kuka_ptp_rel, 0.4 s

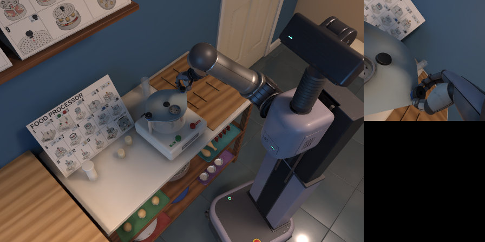R joints 132 14 -64 133 -41 37 66, 225 -496 217, 0 0 -100, 37 -93 0, 22, tips 12 20 104, 20 56 105, 5 55 105, -8 36 47. Torso joints 838. Base. Camera 663 388 1257, -27 -54 -80, -90 44 0

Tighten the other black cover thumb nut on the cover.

PTP_REL {A1 -1.32, A2 -2.96, A3 7.10, A4 -10.64, A5 22.28, A6 -39.13, A7 19.87}
GRIP(7.8)
